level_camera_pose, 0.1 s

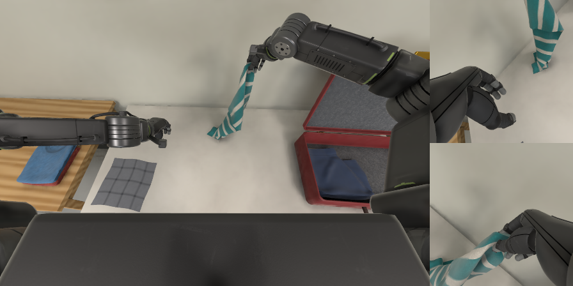R 127 351 512, -19 98 7, -11 -9 99, 0, tips 13 38 105, 20 46 107, 1 44 106, -11 38 102, -23 40 92. L -181 460 287, -1 100 0, -17 0 -98, 34, tips 12 -16 105, 18 -63 105, 3 -63 105, -11 -63 102, -23 -64 92. Base. Head 0 60. Camera 1573, 0 87 50, 100 0 0
R532588378481598507489491599000t500500500i500500500m500500500r500500500l500500500 L455615322499600500483500402034t500500500i500500500m500500500r500500500l500500500 B500500500 E500500

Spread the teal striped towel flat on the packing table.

R531588378482598507489491599000t503531484i496481492m503490495r500499499 L454615322500600500483500402034 B492475483
